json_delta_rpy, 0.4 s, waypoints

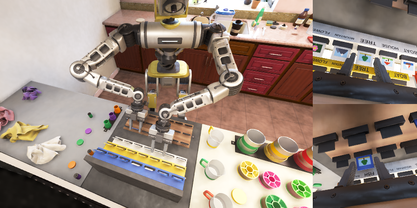R 390 -178 13, 46 -13 -88, 26 97 0, 46. L 529 -39 46, 53 -14 -84, 26 97 1, 46. Base. Camera 794 -10 714, -64 -7 -76, -7 100 -3

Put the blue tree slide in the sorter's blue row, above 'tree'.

{"right": {"position": {"x": 0.0, "y": 0.0, "z": -0.1}, "grip": 0.32}, "left": {"position": {"x": 0.1, "y": -0.8, "z": 1.1}, "rotation": {"roll": 0.1, "pitch": 0.0, "yaw": 0.0}}, "base": {"forward": 0.0, "left": -0.1, "turn_left": 0.0}}
